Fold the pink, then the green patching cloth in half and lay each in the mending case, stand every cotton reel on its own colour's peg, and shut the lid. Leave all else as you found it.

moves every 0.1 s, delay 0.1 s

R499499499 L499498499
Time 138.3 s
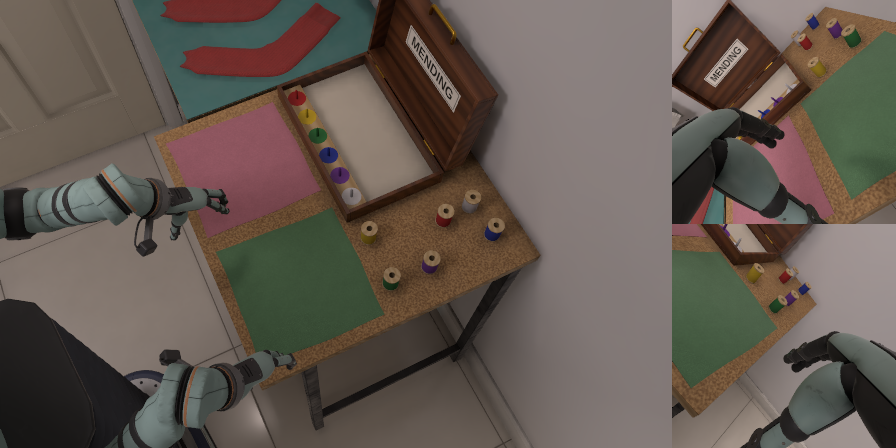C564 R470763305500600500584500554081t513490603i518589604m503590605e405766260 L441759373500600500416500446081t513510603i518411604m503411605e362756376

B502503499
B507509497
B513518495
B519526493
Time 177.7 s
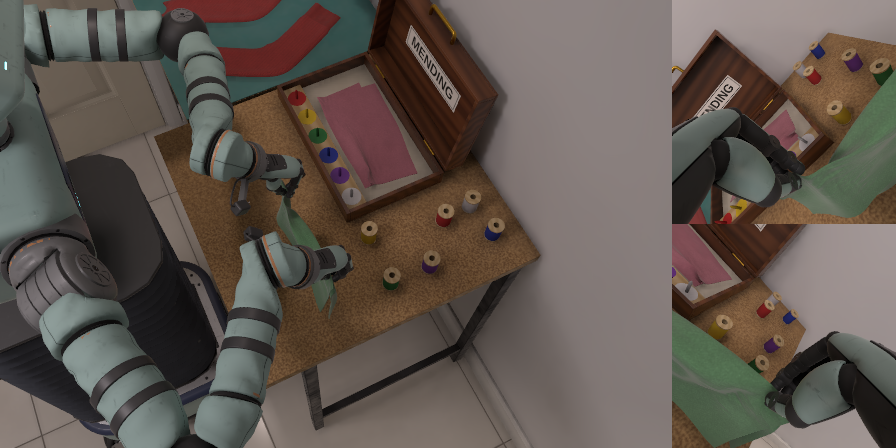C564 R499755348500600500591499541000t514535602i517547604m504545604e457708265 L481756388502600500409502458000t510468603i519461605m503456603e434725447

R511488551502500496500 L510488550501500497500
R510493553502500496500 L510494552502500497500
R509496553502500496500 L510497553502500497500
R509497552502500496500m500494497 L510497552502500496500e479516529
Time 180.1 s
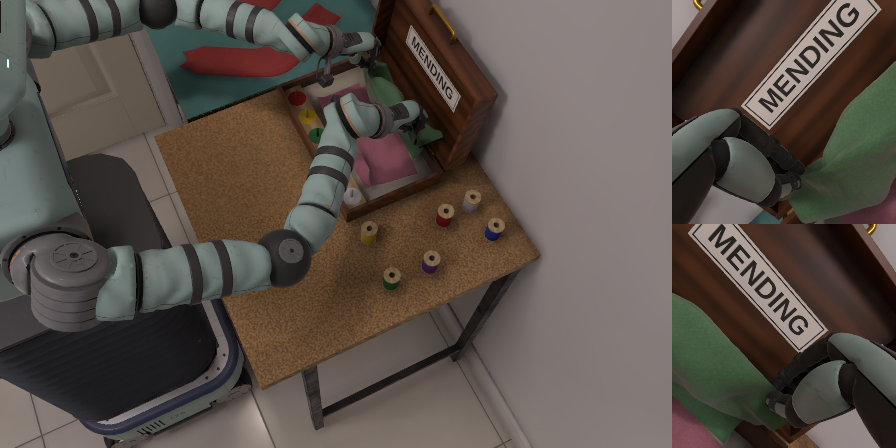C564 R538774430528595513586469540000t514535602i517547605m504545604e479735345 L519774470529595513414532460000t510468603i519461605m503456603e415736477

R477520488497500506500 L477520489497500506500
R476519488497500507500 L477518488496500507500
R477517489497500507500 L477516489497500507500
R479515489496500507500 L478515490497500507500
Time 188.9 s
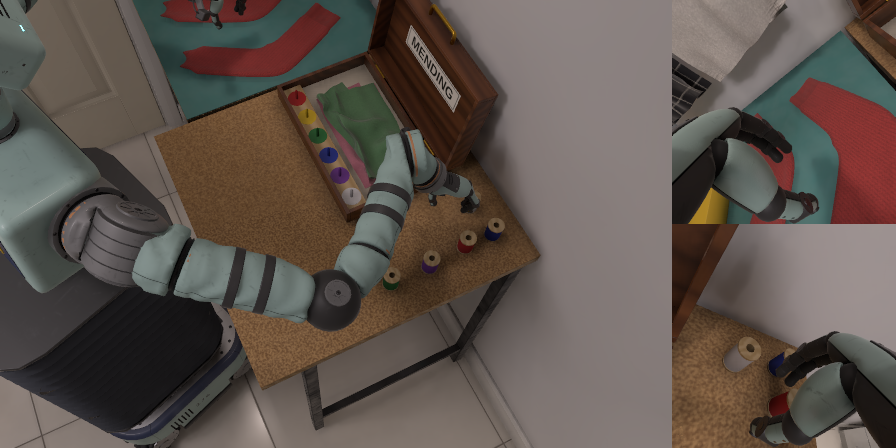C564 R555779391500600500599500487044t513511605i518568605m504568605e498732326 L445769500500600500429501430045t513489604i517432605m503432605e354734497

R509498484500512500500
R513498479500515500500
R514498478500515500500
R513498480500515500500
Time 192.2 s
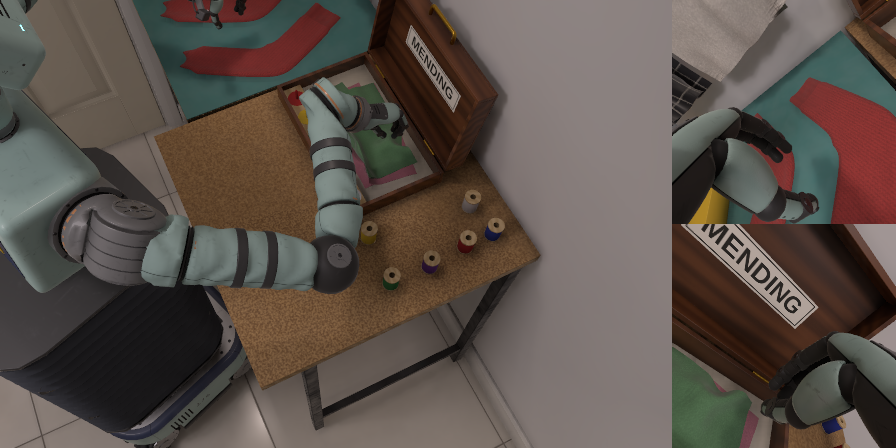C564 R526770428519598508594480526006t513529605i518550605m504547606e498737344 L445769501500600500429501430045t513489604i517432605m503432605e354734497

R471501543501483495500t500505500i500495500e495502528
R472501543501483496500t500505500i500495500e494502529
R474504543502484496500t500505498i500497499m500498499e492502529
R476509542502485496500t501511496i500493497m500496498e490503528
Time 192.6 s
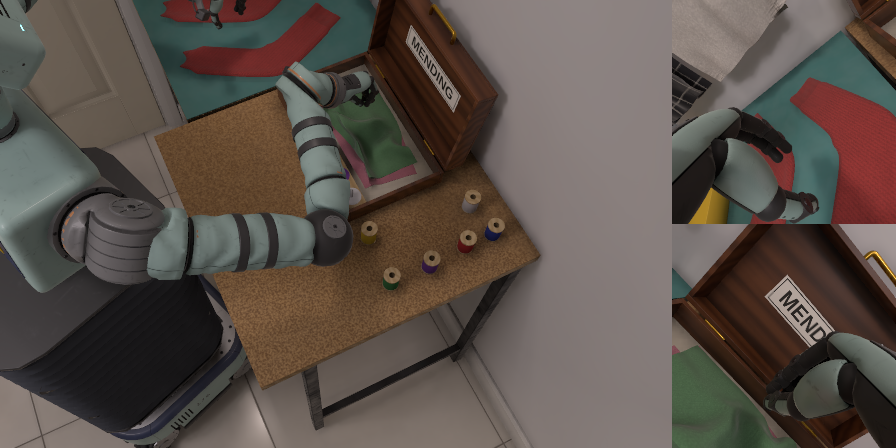C564 R514771448523596514583473549000t513534605i518545606m504542606e495739356 L445769501501600500429501430045t513489604i517432605m503432605e354734497

R479514539502487497500t501508497i500495498m500497498e488505528
R484520536502490498500t500505499i500497499m500499499e487507527
R489521530502493498500e487506523
R493516521502495499500i499497499
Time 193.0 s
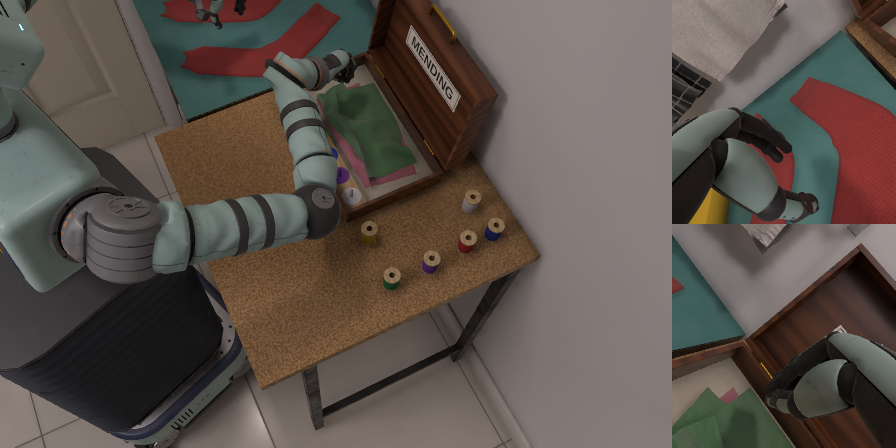C564 R505778467524595521571468563000t513536604i518544605m503541605e490741368 L445770501501600500429501430045t513489604i517432605m503432605e354734497

R496509510502497500500t501504499
R498503503t501503499
hold
R500498498500500500500i500497499
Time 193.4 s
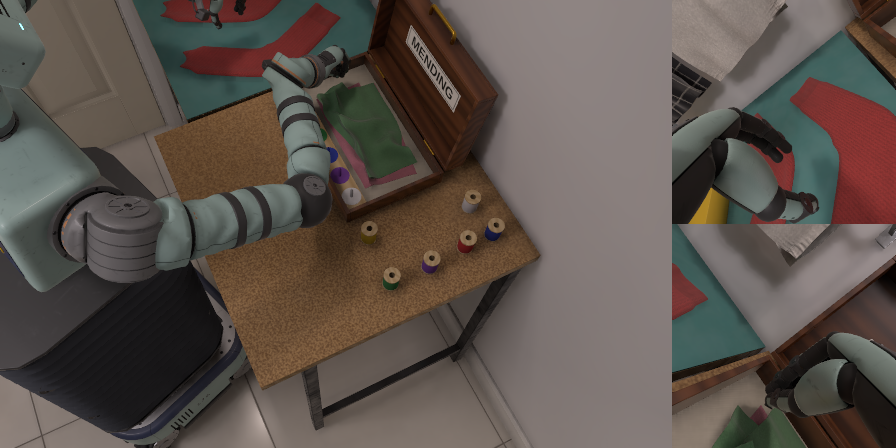C564 R503783474524594524567466566000t513536605i518544606m503542605e487742373 L445769501501600500429501430045t513489604i517432605m503432605e354734497

hold
hold
hold
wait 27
R501505500498500498500
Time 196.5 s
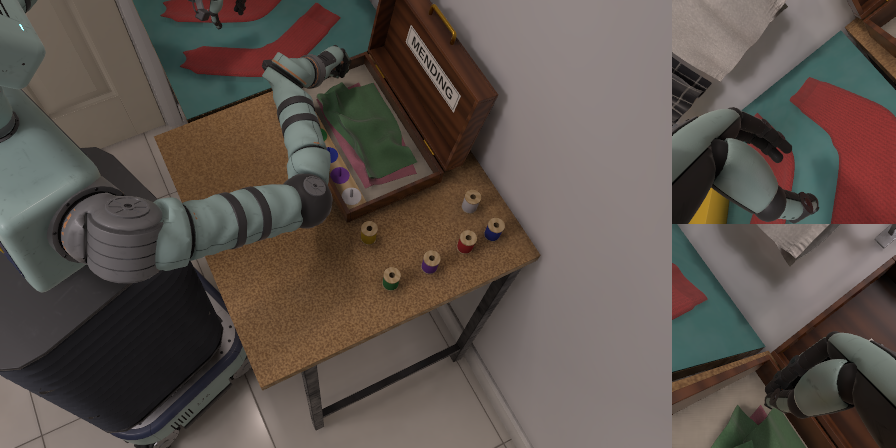C564 R503783473524594524567466566000t513536605i518544606m503542605e488742373 L445770501501600500429501430045t513489604i517432605m503432605e354734497

R501511501495500496500
R501514502494500496500
R501515502494499496500
R500513501495499497500
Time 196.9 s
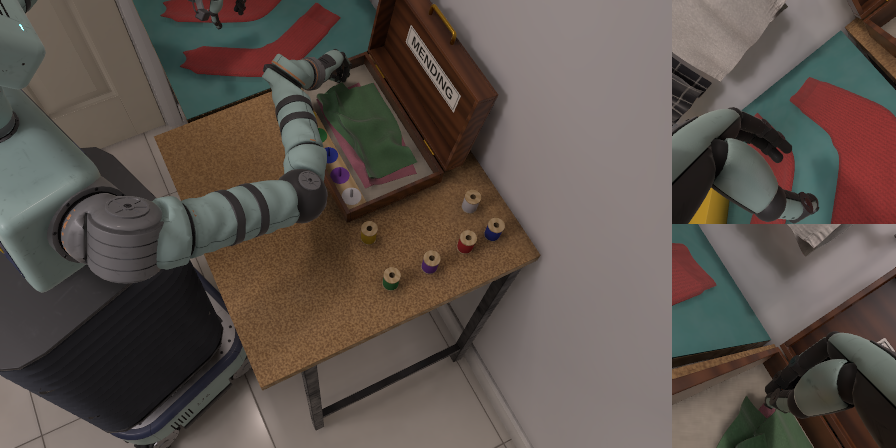C564 R504789474529594517565468569000t513536605i518544606m503542605e486743376 L445770501501600500429501430045t513489604i517432605m503432605e354734497

R500510500497500498500
R500508499
R499507499
R499504498
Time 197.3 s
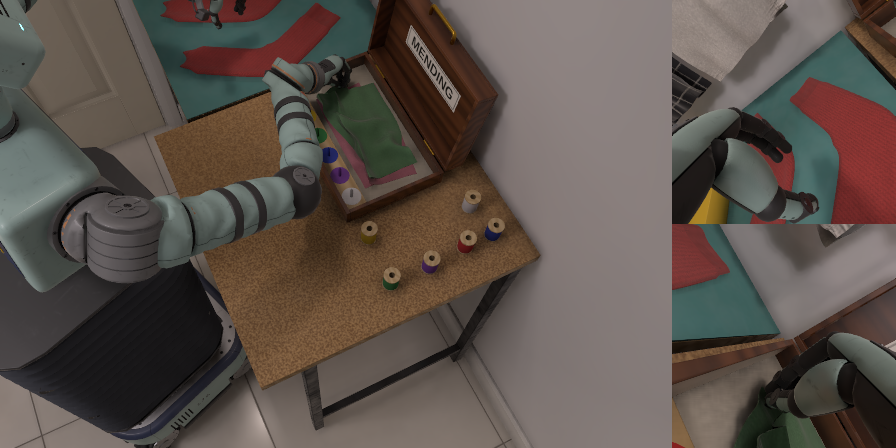C564 R504794474531594513564469570000t513536605i518544606m503542605e483745378 L445770501501600500429501430045t513489604i517432605m503432605e354734497

Rt501510496i499493497m500494498
R500500499t502515493i499489495m501492497
Rt502515493i498488495
hold
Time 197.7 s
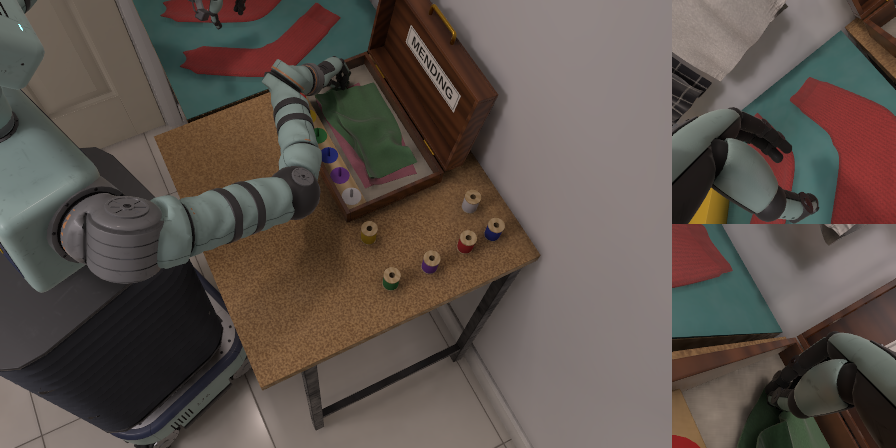C564 R504795474531594513564469570000t512539604i519543605m504539605e483745378 L445770501501600500429501430045t513489604i517432605m503432605e354734497

hold
R504499500i500488495
R509499502
R511499503
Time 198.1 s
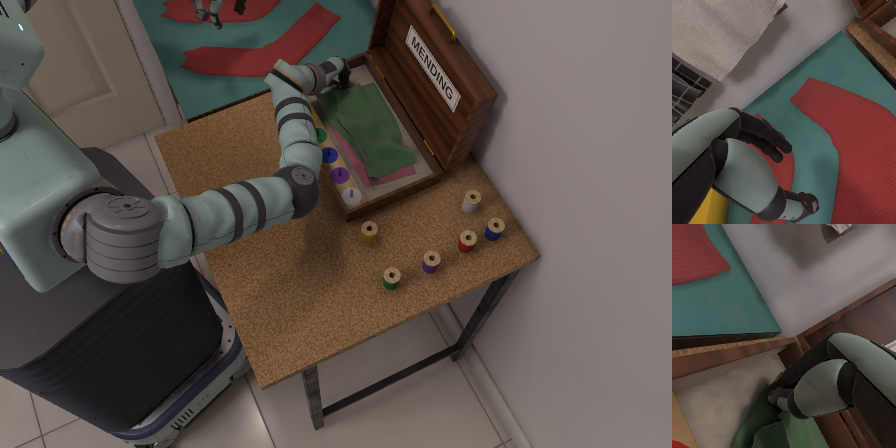C564 R506795475531594513564469570000t513539603i517544606m505538605e483745379 L445769501501600500429501430045t513489604i517432605m503432605e354734497

R510499503
R510499502
R509499501
R505499500
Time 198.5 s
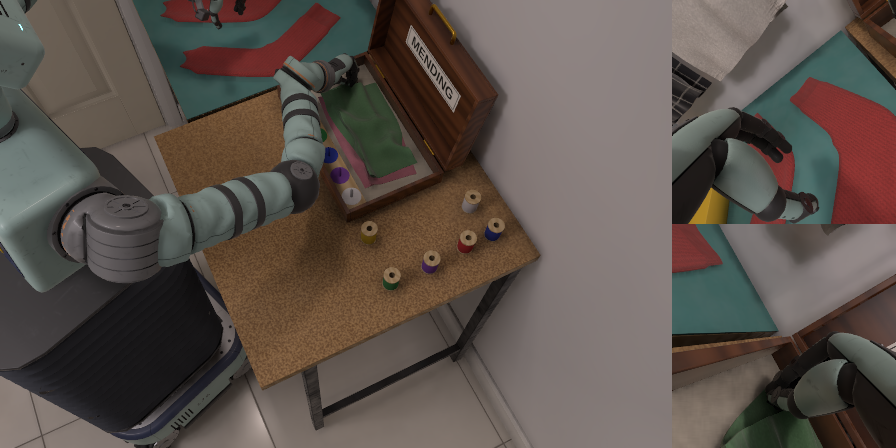C564 R510795476531594513564469570000t513539603i518544606m505538605e482743381 L445770501501600500429501430045t513489604i517432605m503432605e354734497

hold
hold
R504499501
R508499503
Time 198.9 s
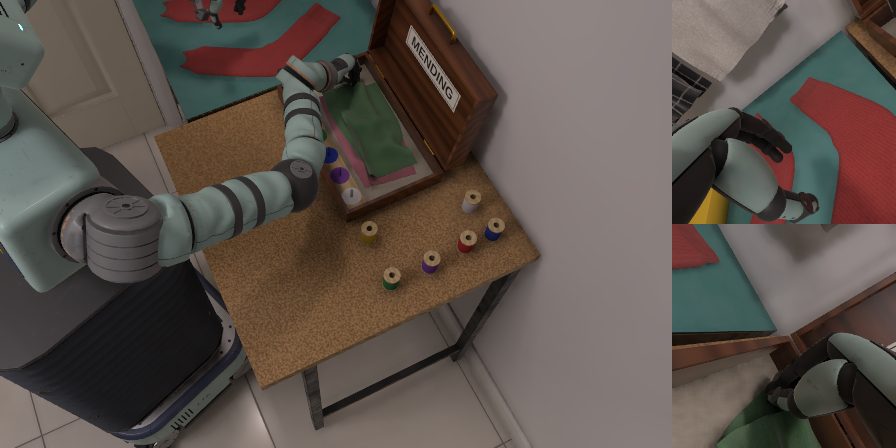C564 R511795477531594513564469570000t513539603i518544606m505538605e482743381 L445769501501600500429501430045t513489604i517432605m503432605e354734497

R509499504
R509499503
R509499502e497494508
R508498502e497493508
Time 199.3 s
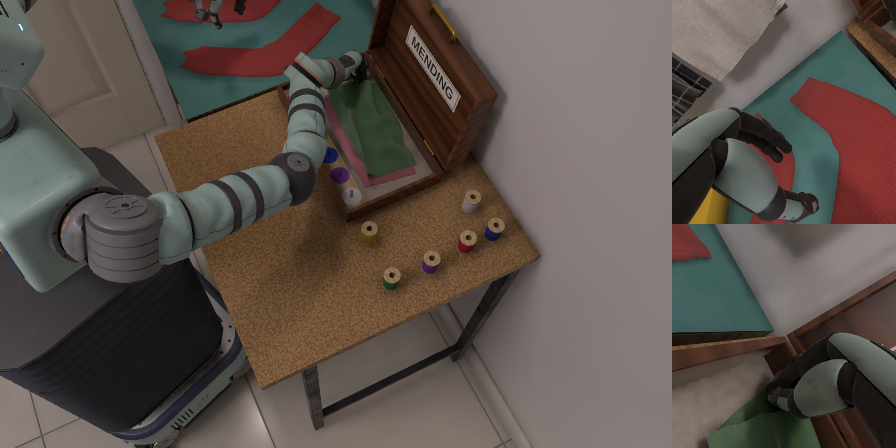C564 R516795479531594513564469570000t513539603i518544606m505538605e481741384 L445769501501600500429501430045t513489604i517432605m503432605e354734497

R503492502e499494506
R498486500
R494481496501500501500
R491479491503501503500
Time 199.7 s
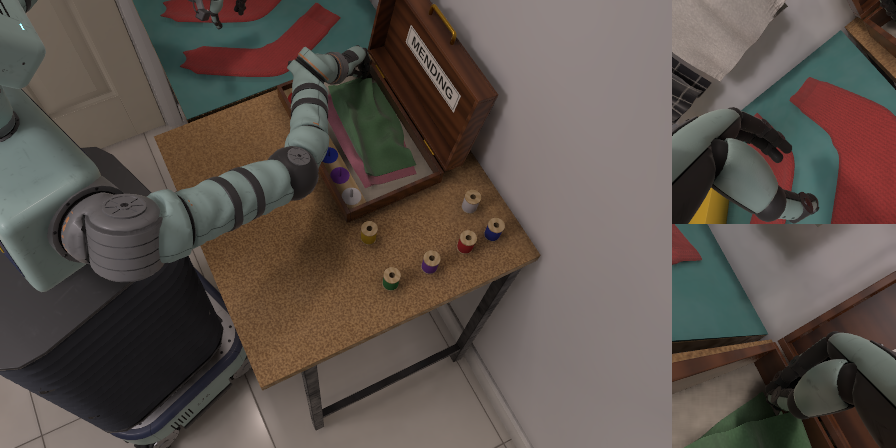C564 R516791479531594513564469570000t513539603i518544606m505538605e482739384 L445770501501600500429500430045t513489604i517432605m503432605e354734497

R488481485504502504500
R487483482505502505500m499498498
R489485484505502505500
R491489488503502504500
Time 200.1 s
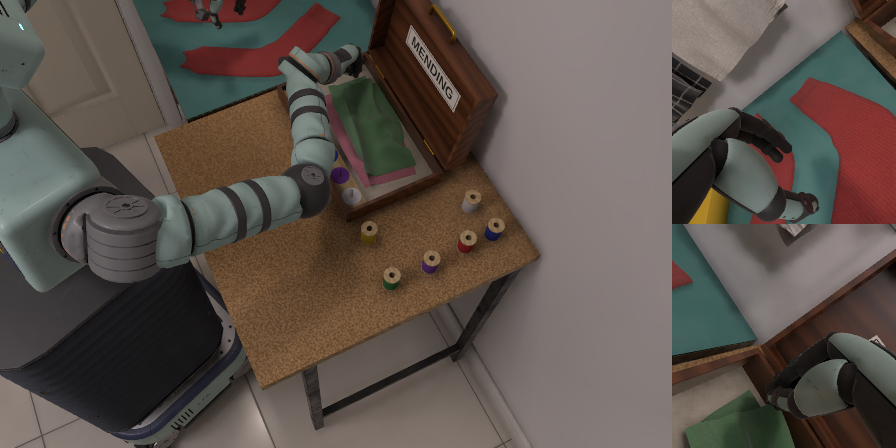C564 R511784474525595519568469566000t513539603i518544606m504538604e487740376 L445769501501600500429501430045t513489604i517432605m503432605e354734497

R495494493t501506498i499493497m500500499
Rt501500500i500497499m500502501
Rt500500499
R499498499t500500499i500497499m499502501
Ri500497499
